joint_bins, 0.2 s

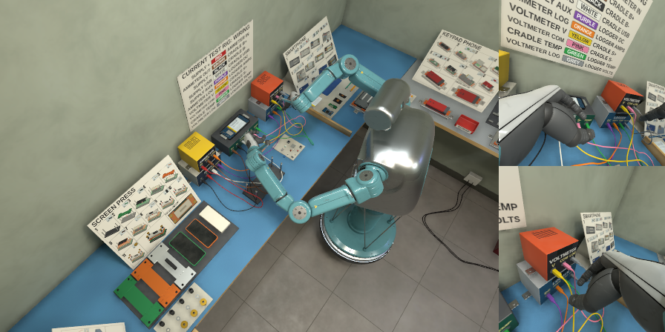R joints 132 2 -110 82 -95 106 -13, 605 -72 181, 46 2 -89, 4 -100 0, 11, tips 15 28 125, 15 65 125, 7 44 74. L joints 75 43 -45 83 -75 53 -150, 643 139 169, -17 -87 -47, -98 20 0, 11, tips 15 -28 125, 15 -66 125, 6 -43 74. Torso joints 169. Base. Camera 248 1055 1474, 24 -48 -85, -90 -44 -1

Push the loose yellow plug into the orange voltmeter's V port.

125 124 123 115 125 131 139 29 128 128 128 128 128 128 128 128 128 128 128 128 128 128 128 128 30 128 128 128 128 128 128 128 128 128 128 128 128 128
